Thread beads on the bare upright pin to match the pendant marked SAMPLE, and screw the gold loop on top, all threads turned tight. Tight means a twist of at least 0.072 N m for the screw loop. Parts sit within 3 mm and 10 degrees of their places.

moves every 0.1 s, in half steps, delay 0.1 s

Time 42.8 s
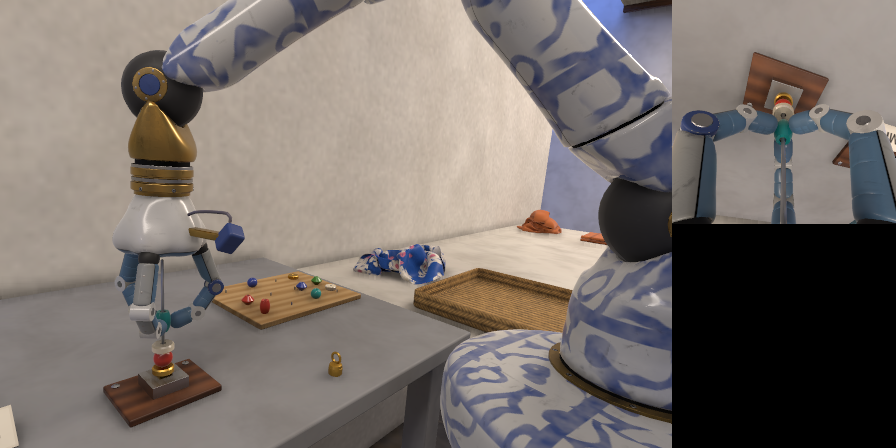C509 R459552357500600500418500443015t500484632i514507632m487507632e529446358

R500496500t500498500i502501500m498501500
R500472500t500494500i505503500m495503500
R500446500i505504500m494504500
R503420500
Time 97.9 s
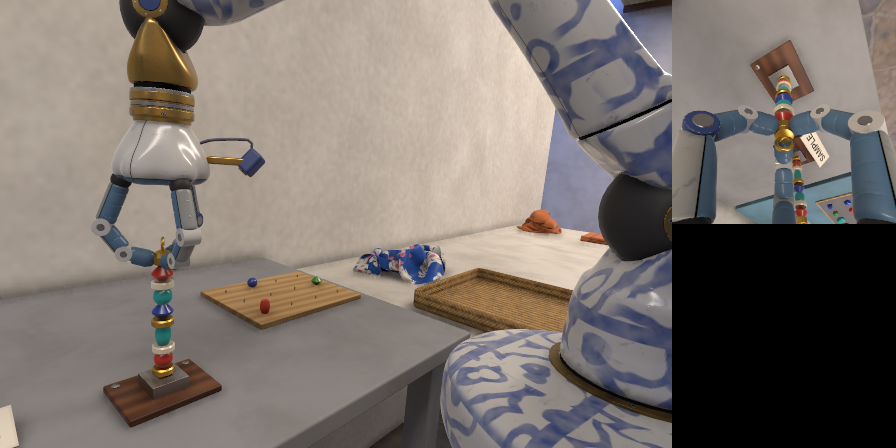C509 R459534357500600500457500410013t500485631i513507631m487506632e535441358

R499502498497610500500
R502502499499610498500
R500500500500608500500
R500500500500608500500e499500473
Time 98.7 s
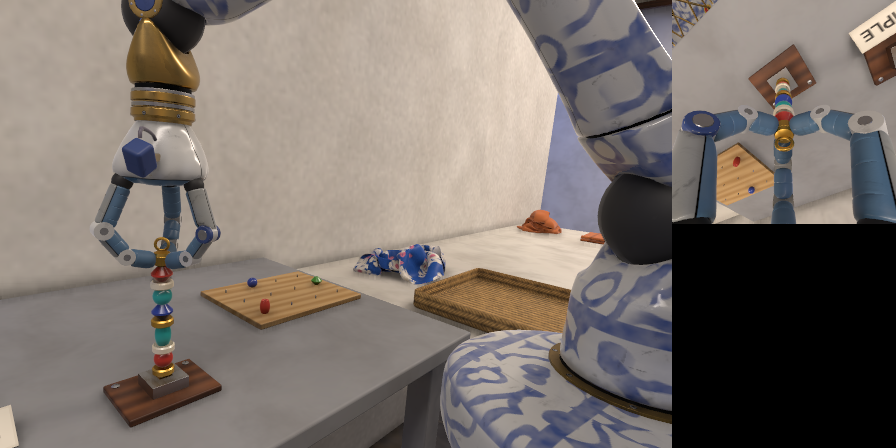C509 R459534357500600500414500551013t500485631i513507631m487506632e535441349

R500502500500610500500
R500502500500610500500
R502502499499608498500
R500502500499608498500
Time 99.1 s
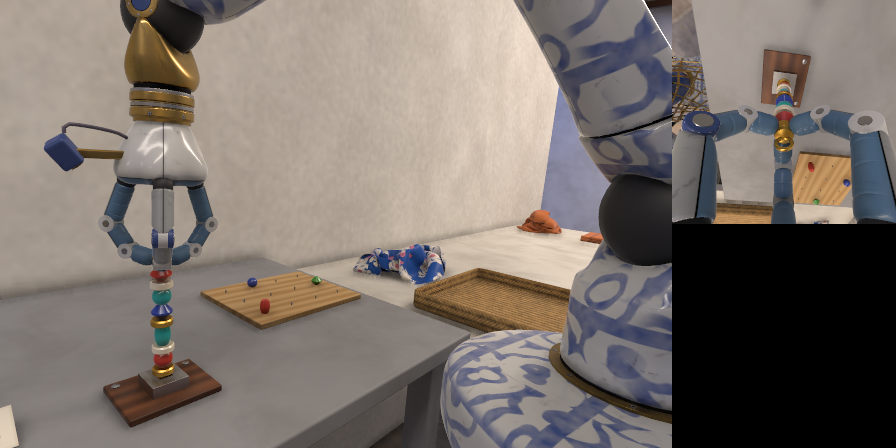C509 R459534357500600500480500598013t500485631i513507631m487506632e534441344

R500502500500610500500
R500502500500610500500e498504471
R502502499499610498500
R500502500499610498500i494497497m506498497
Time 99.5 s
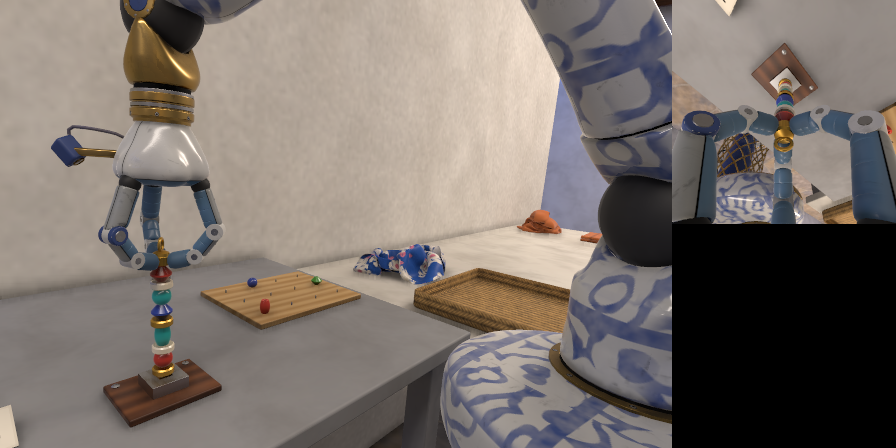C509 R459534356500600500568500574013t500485631i513507631m487506632e533442339

R500502500500608500500
R500502500500608500500
R500504500499602498500
R500504500499564498500
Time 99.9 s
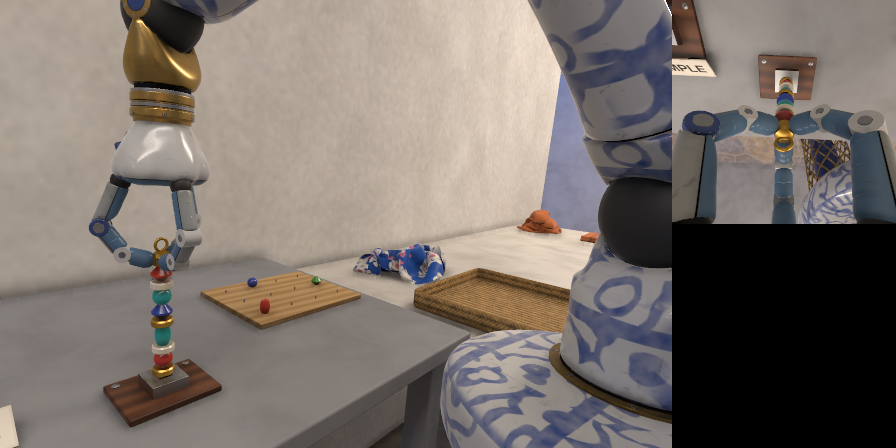C509 R459534357500600500600500507013t500486631i513507631m488507632e533443334

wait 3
Rt500502499i497498498m503498498
Rt500500501i499500500m501500500
Rt500499500i501500500m499500500
Rt500498500i501501500m499501500
Rt500498500i502501500m498501500
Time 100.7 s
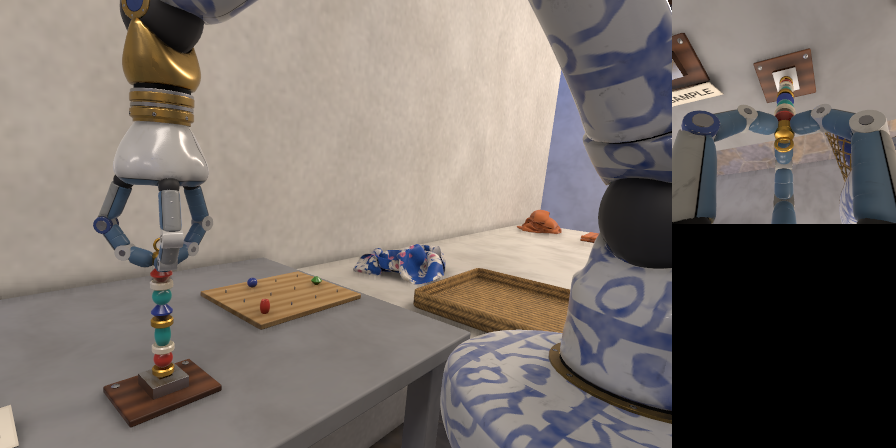C509 R459534357500600500600500503015t500484632i514507631m487507632e533444334

R501500502500492500500t500498500
R501498502501454502500i501501500
R500498500501412502500m499501500
R500498500501394502500m499501500
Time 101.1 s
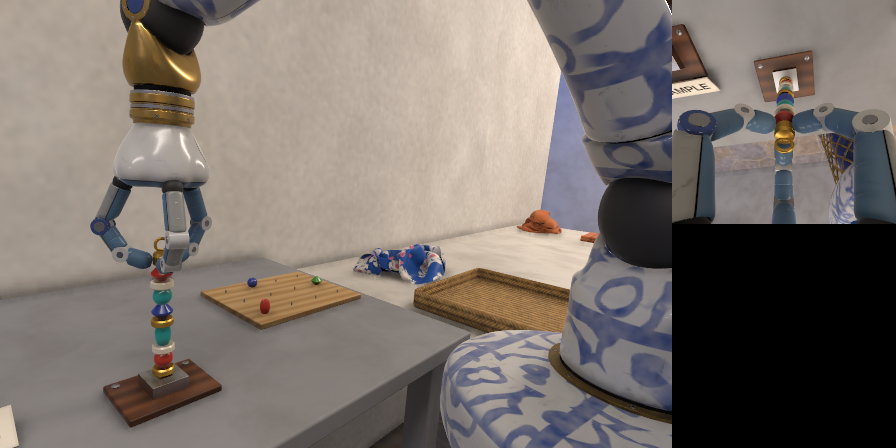C509 R459535357500600500596500527019t500482632i516509631m485508632e533443336

R500498500501390502500t500499500m499501500
R500498500500390500500
R501498502500392500500
R501500502501392502500i500500501
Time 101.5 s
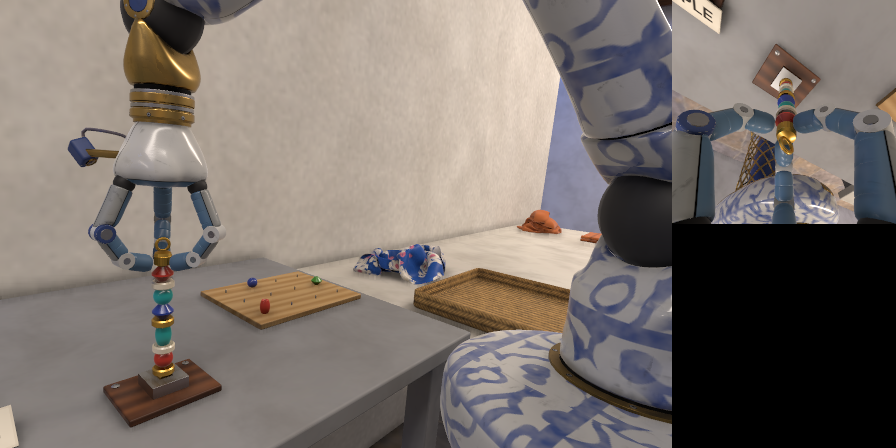C509 R459534357500600500545500589021t500481632i516509631m484509632e534442341

R501500502501390502500t500500501m499500501
R500498500501390502500i500501501e501498514
R500498500500392500500
R500498500500392500500
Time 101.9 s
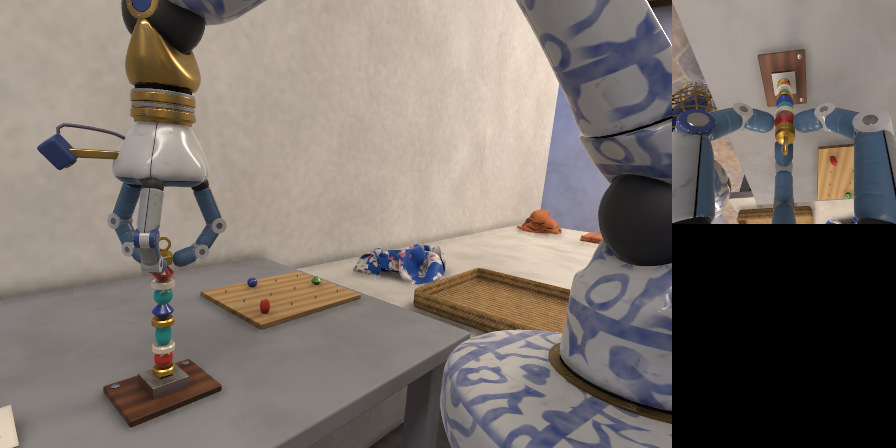C509 R459534357500600500455500589021t500481633i516510632m484509633e534441345

R498498501501390502500t500499500
R500498500501390502500i501500500
R503498500500392500500
R501500502500392500500
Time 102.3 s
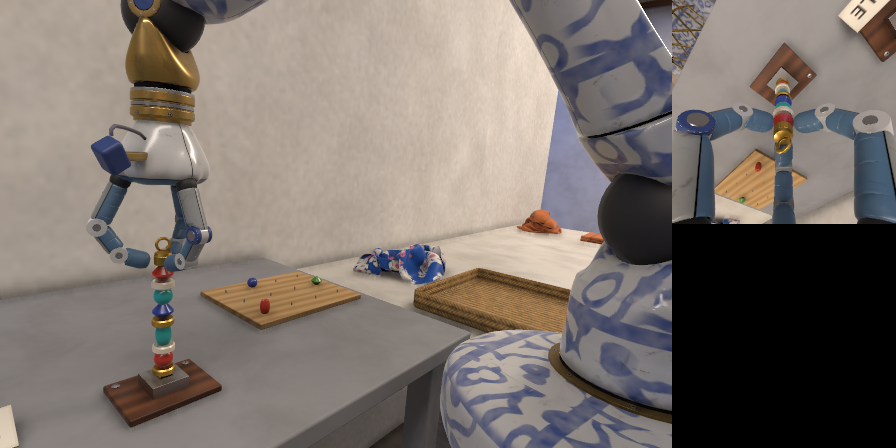C509 R459534357500600500407500536022t500481633i516510633m483509633e535441350

R498500501501390502500
R500498500501390502500
R500498500503392500500
R500500500503392500500
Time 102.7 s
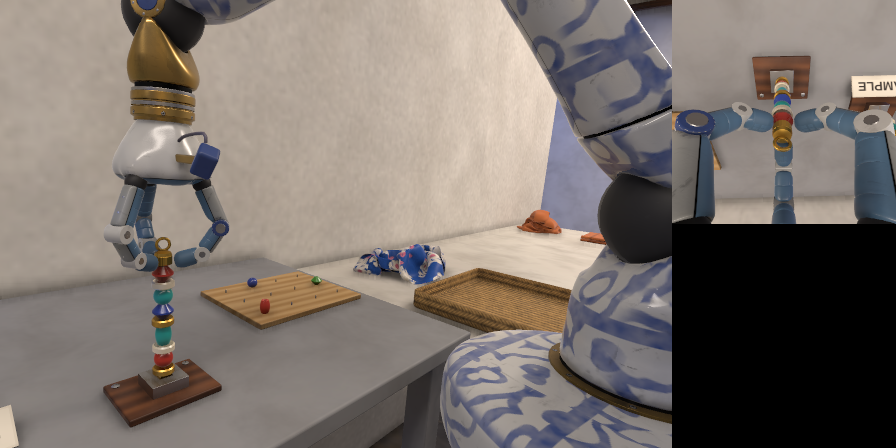C509 R459534357500600500411500455023t500480633i517510633m483509633e535441355

R500500500500390500500
R501498502500390500500
R501498502503392500500
R502500499503392500500
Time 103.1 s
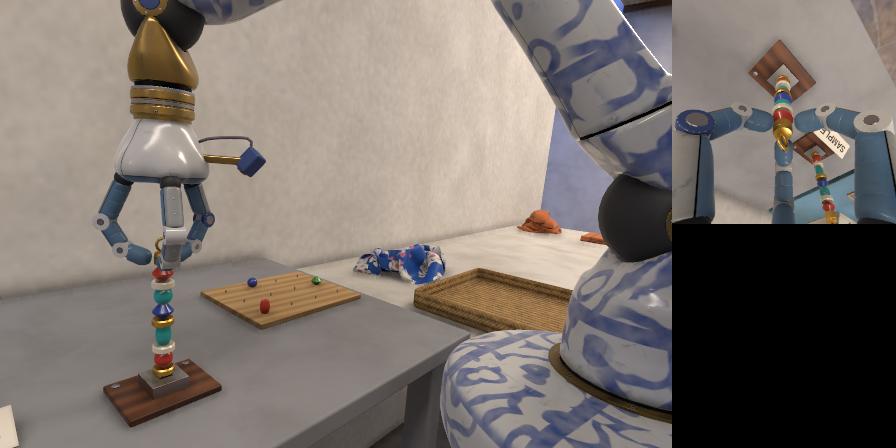C509 R459534357500600500483500401023t500480633i517510633m483509633e536441359

R502500499500390500500
R501500502500392500500e499502518
R501498502501392502500
R500498500501390502500
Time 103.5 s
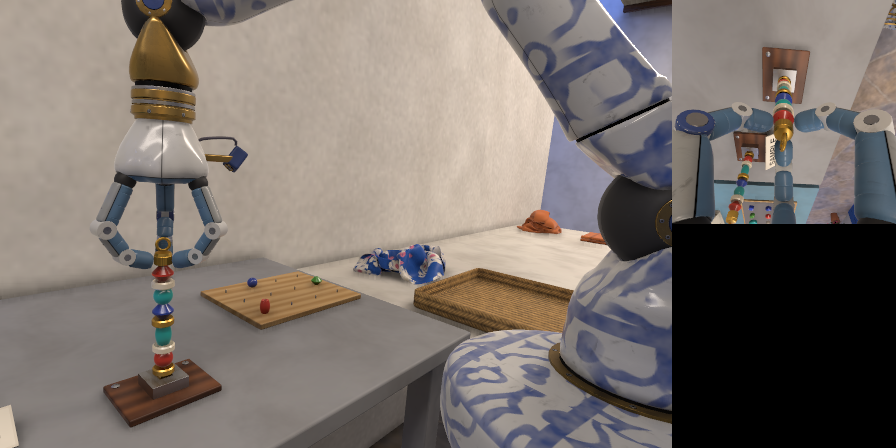C509 R459534357500600500561500421023t500480633i517510633m483509633e536442364

R500500500502392499500
R500500500502392499500
R501498502501398502500
R501500502500436500500
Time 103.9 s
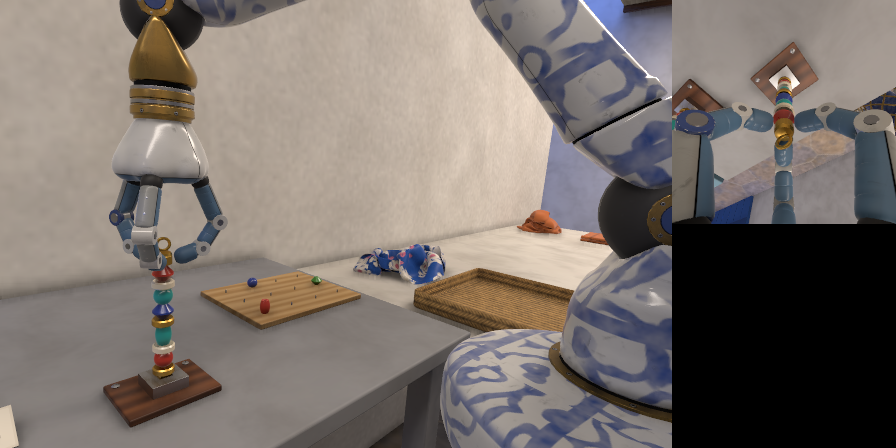C509 R459534357500600500600500490023t500480633i517510633m483509633e535444369

R500500500500478500500
hold
hold
Rt500503500i498499500m503499500
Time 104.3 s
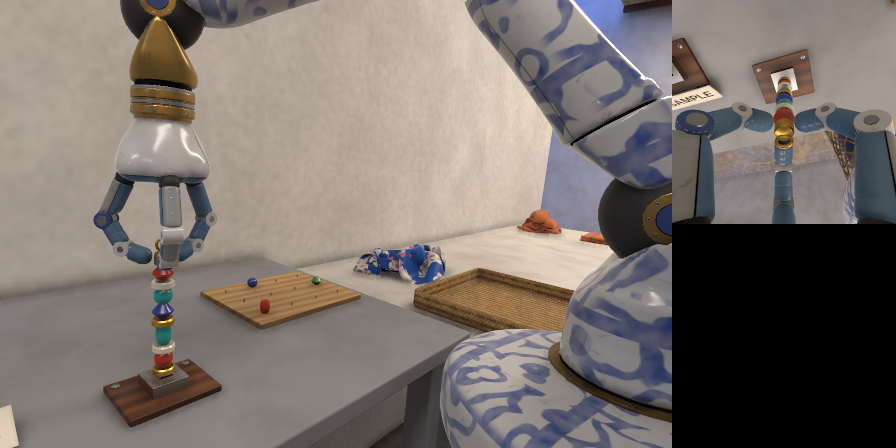C509 R459534357500600500600500500023t500480633i517510633m483509633e535444370

R500500500500508500500t500505500i496498500m505498500
R500500500500546500500t500505500
R500500500498588501500t500505500i496498500m505497500
R500500500497606500500t500500499i499499499m501499499
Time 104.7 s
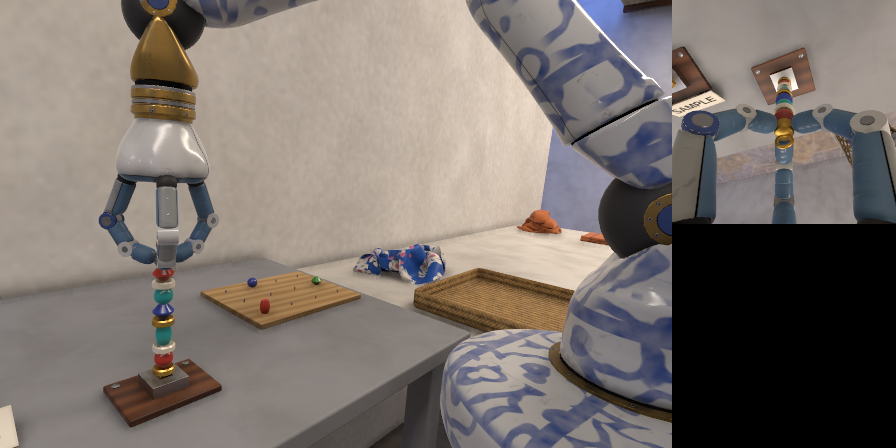C509 R459534357500600500597500476015t500485633i514508633m487508633e536443368

R500500500499610498500t500501498i496498497m503497497
R500500500499610498500t500503497i493496495m506496495
R500500500500608500500t500505497m507495495
R500498500500608500500
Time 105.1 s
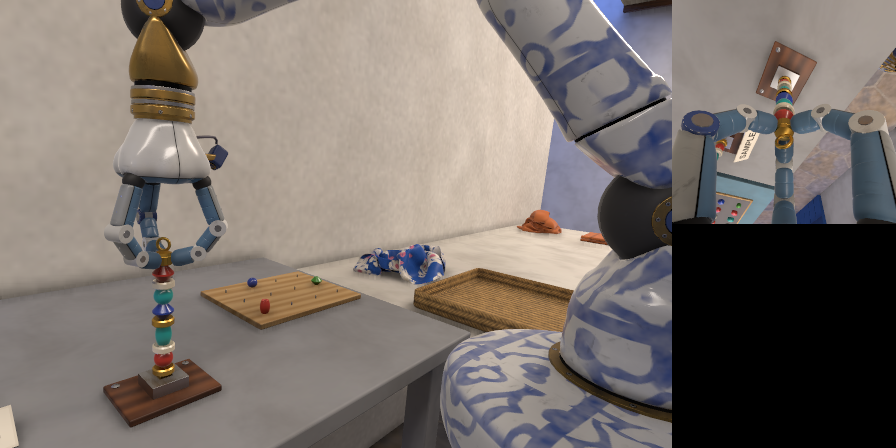C509 R459534357500600500548500412014t500485632i513507632m488507632e535442363

R500498500499610498500
R500498500499610498500
R502498499500610500500e500496472
R502498499500608500500
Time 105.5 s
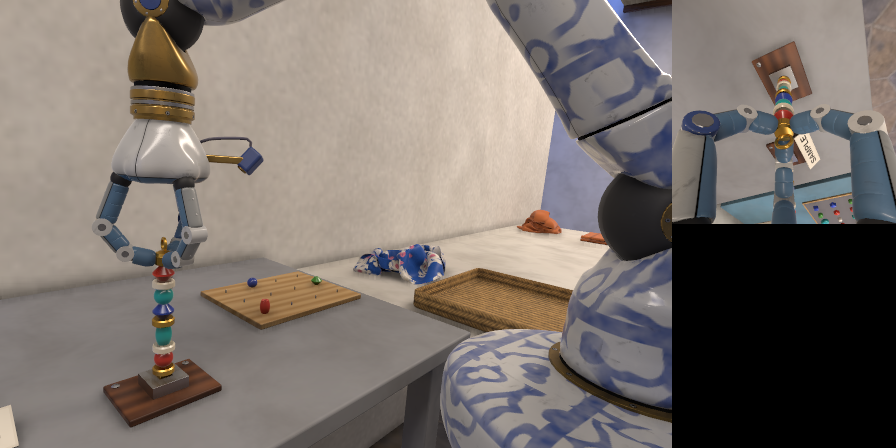C509 R459534357500600500457500410013t500485632i513507632m488507632e535441358

R500498500497608500500
R500498500497610500500
R500498500499608498500
R500498500500608500500
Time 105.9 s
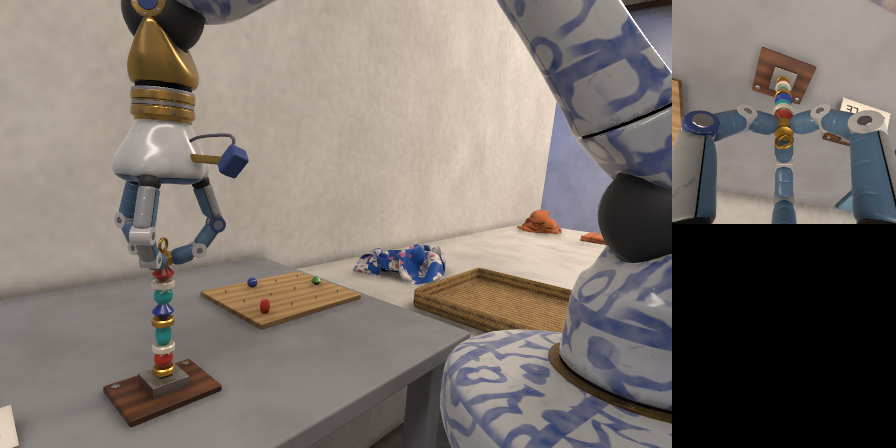C509 R459534357500600500404500471013t500485632i513507632m488507632e535441353

R500500500500610500500
R502498499499610498500
R500498500499608498500
R501500502500608500500
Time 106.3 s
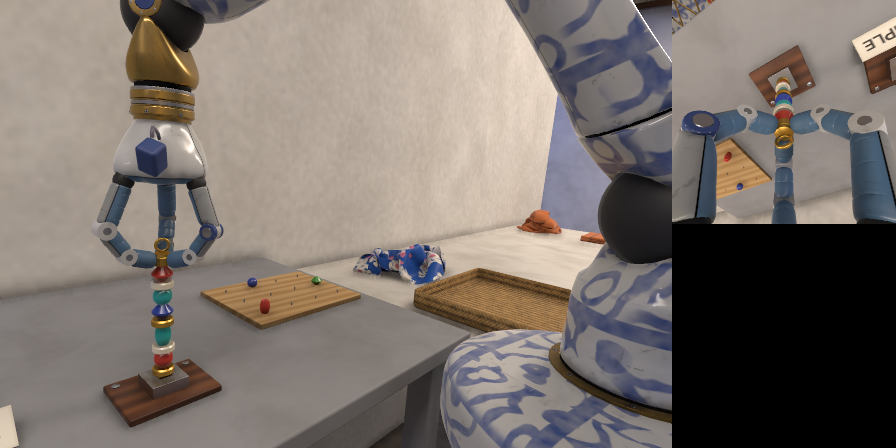C509 R459534357501600500414501551013t500485632i513507632m488507632e535441349

R503500500500610500500e500500474
R502498499498610501500
R500500500498608501500
R500500500499608498500
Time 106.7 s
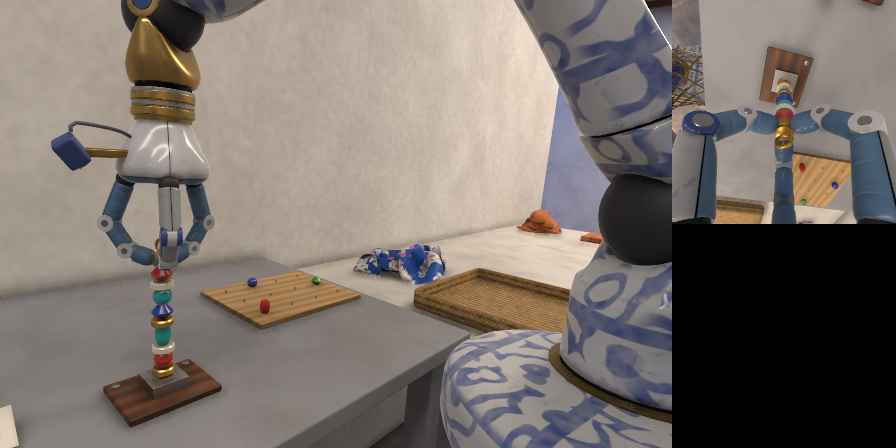C509 R459534357500600500480500598013t500485632i513507632m489507632e535441344

R500500500499610498500
R500500500499610498500
R501500502499608498500
R500500500500610500500e496506470
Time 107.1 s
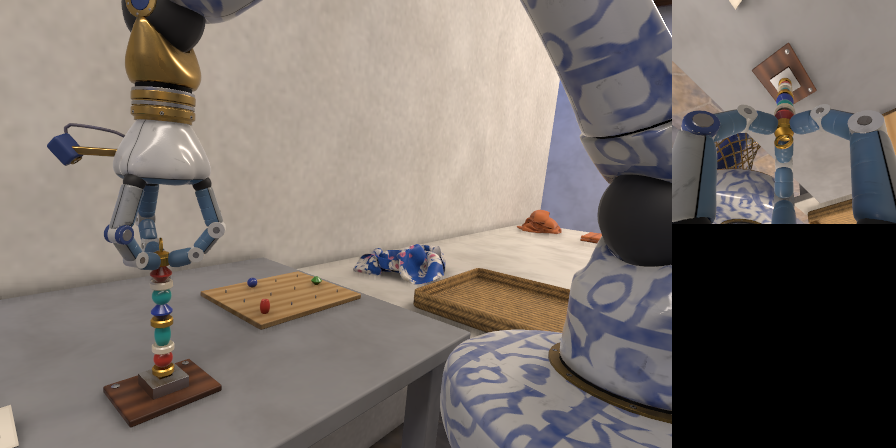C509 R459534357500600499559500581013t500485632i513507632m489507632e534442340

R500500500500610500500
R502500499499608498500
R500500500499600498500
R500500500502562499500
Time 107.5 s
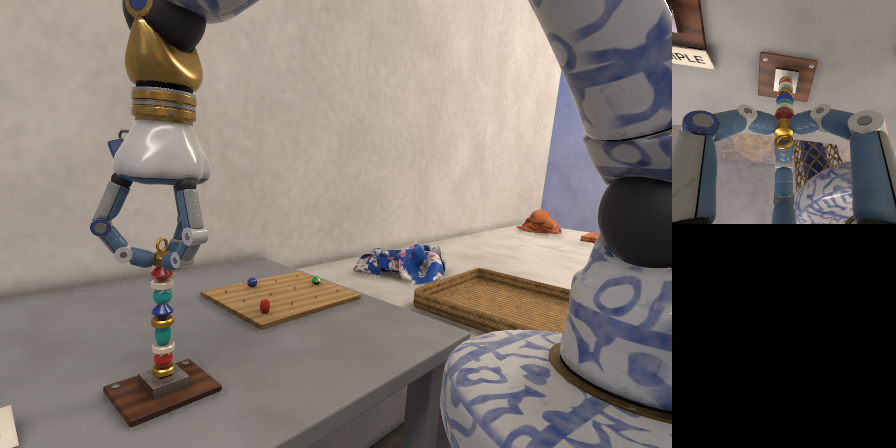C509 R459534357500600500599500513013t500485632i513507632m489507632e533443334

R500500500502522499500
hold
hold
Rt500504498i495497497m505497497
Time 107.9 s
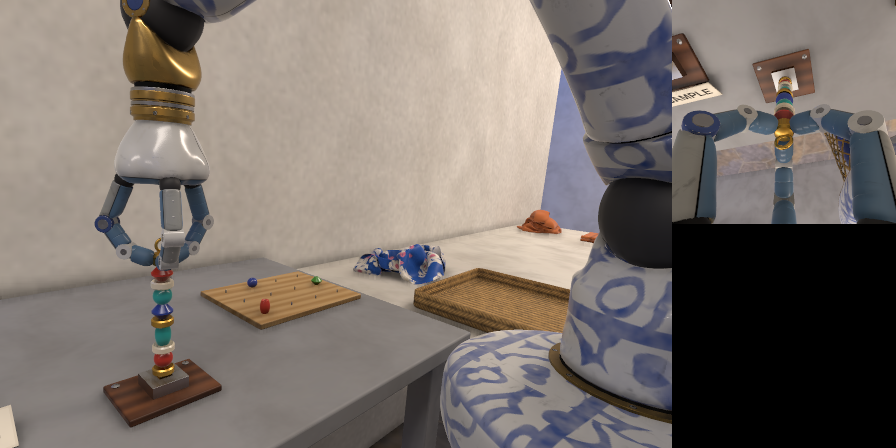C509 R459534357500600500600500503014t500484632i514508632m488507633e533444333

Rt500502499i498499499m502499499
Rt500499500i501500500m499500500
Ri501501500
Rt500498500i501501500m499501500
R500500500500492500500t500498500i502501500m498501500
R500500500500454500500t500497500
R500498500500414500500t500499500
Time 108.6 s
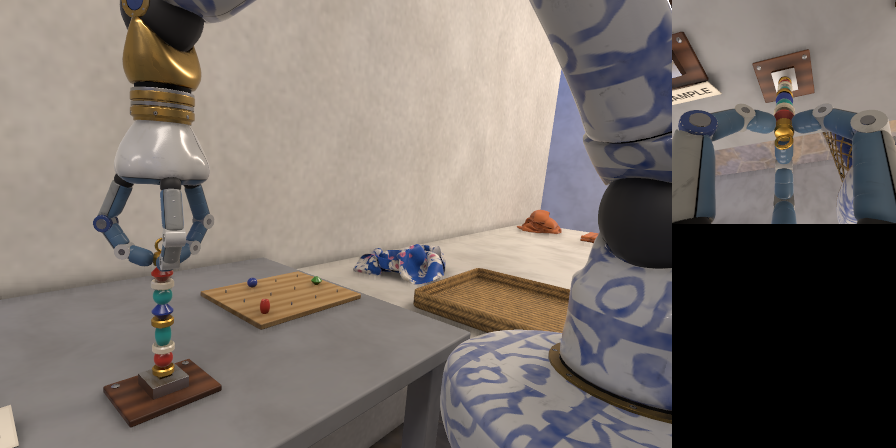C509 R459534357500600500598500518019t500482632i516509632m486508633e533443334

R500498500500394503500m498501500
R500498500500390503500
R501500502501392502500i500501500m498501500
R500498500501392502500t500499500
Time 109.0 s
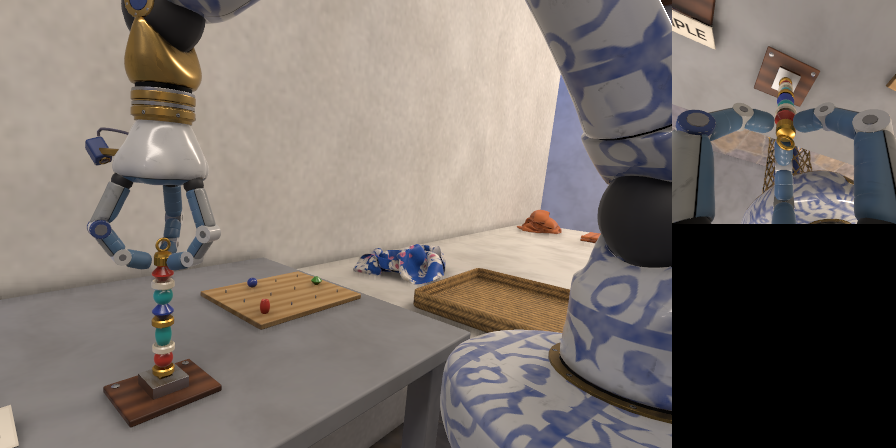C509 R459534357500600500562500578021t500481632i516509632m484509633e534442340

R500498500501390502500
R501500502500390500500
R501500502500392500500
R500498500501392502500
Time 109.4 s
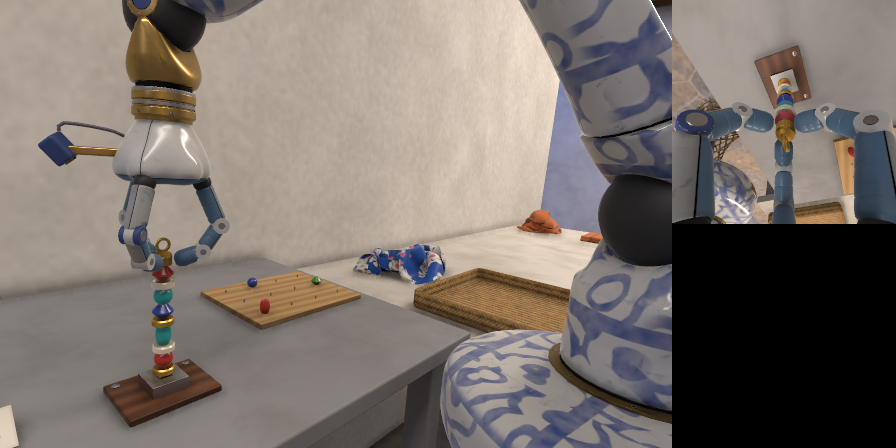C509 R459534357500600500474500597022t500481632i516510632m483509633e535441345

R500498500501390502500
R500498500500390500500
R500500500500392500500
R500500500501392502500
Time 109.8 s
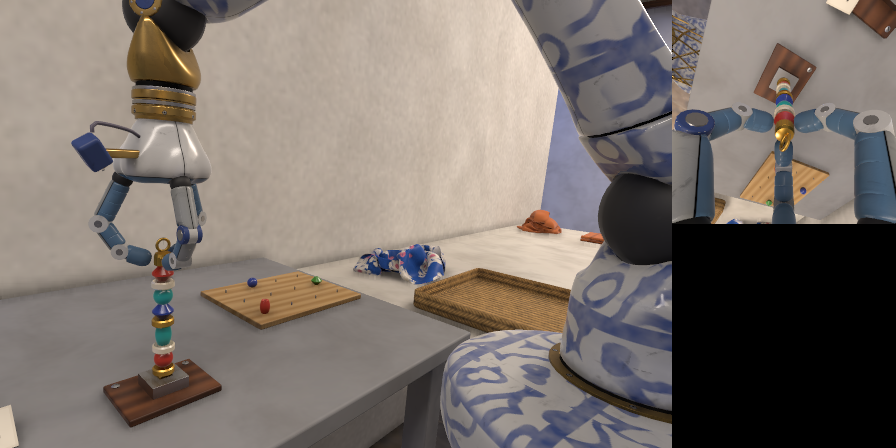C509 R459534357500600500416500555022t500481632i516510632m483509633e535441350

R501500502501392502500e502498512
R501498502503390500500
R500500500503390500500
R500500500500392500500
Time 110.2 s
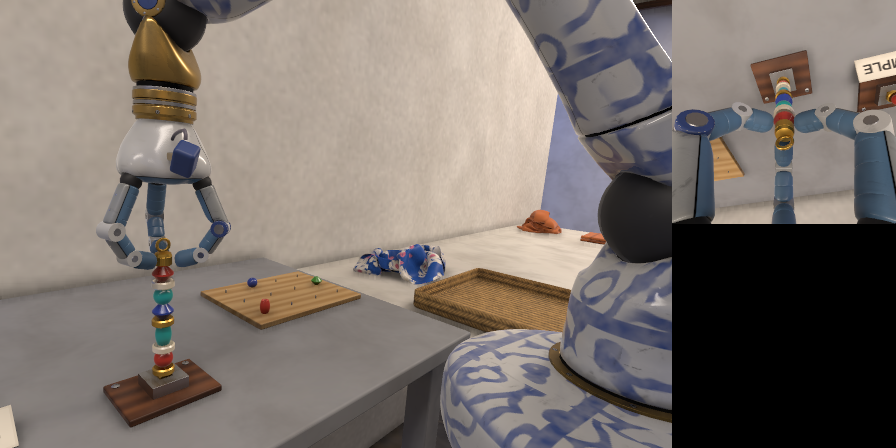C509 R459534357500600500406500465022t500481632i516510632m483509633e535440353

R500500500500392500500
R500498500501390502500
R501498502503390500500
R501500502502390499500
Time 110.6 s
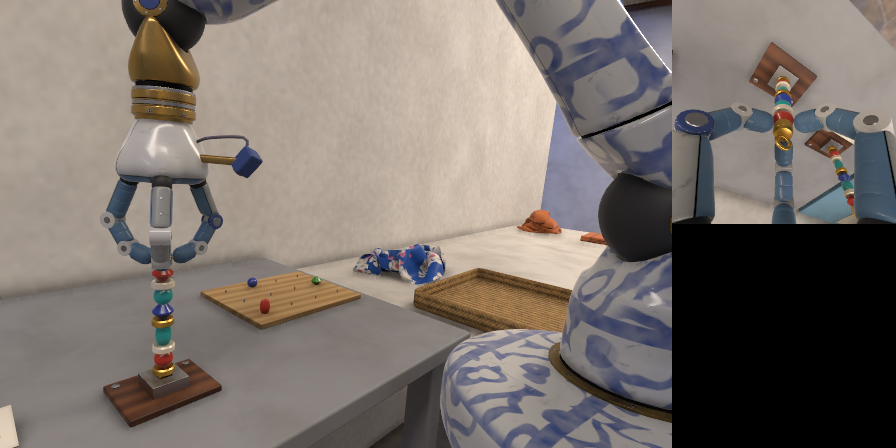C509 R459534357500600500463500407022t500481632i516510632m483509633e536441358

R500500500500392500500
R500500500500392500500
R501500502501392502500
R500500500501390502500
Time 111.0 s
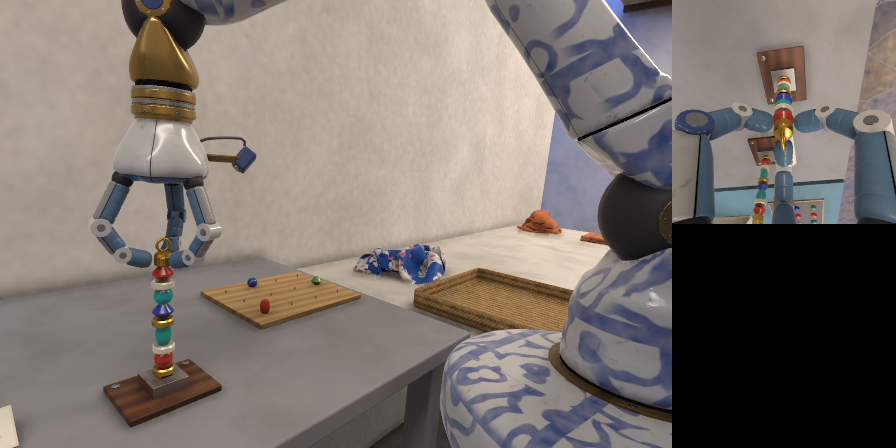C509 R459534357500600500534500406022t500481632i516510632m483509633e536442363

R500498500501390502500
R500498500502392499500
R501500502502392499500
R501500502500398500500
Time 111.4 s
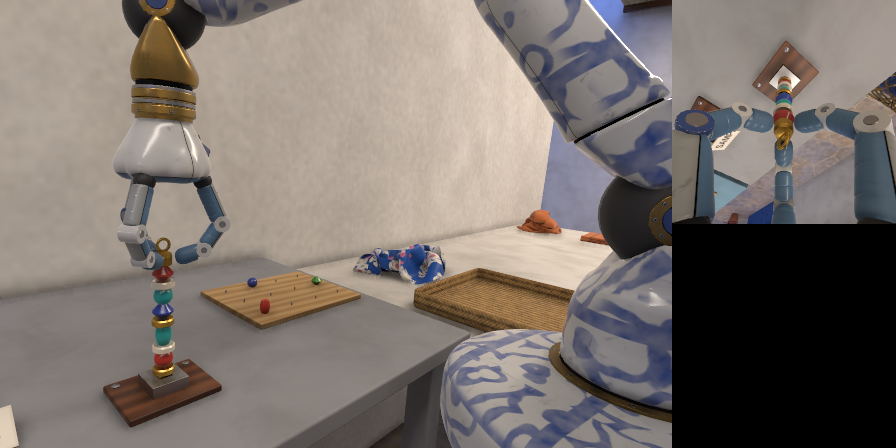C509 R459534357500600500592500462022t500481632i516510632m483509633e535444368

R500500500500438500500
R500500500500478500500
hold
hold
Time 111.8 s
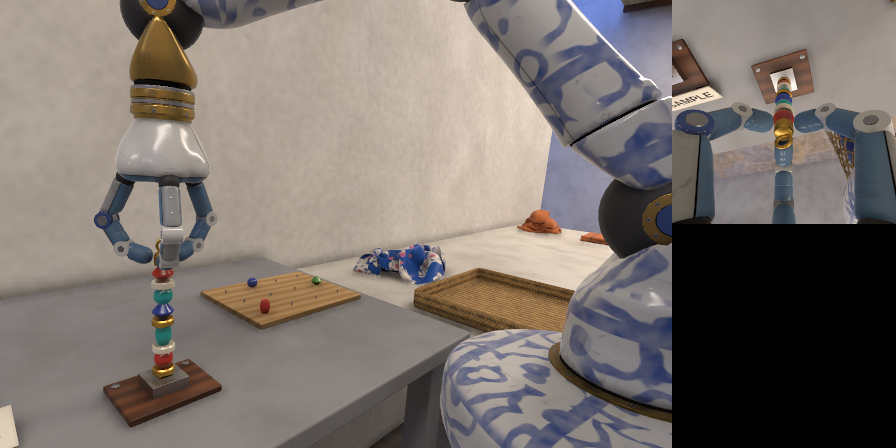C509 R459534357500600500600500500022t500481632i516510632m483509633e535445371

Rt500503500i498499500m503499500
R500500500500508500500t500505500i496497500m505498500
R500500500498546501500t500505500
R500500500498588501500t500504500i496497500m505497500
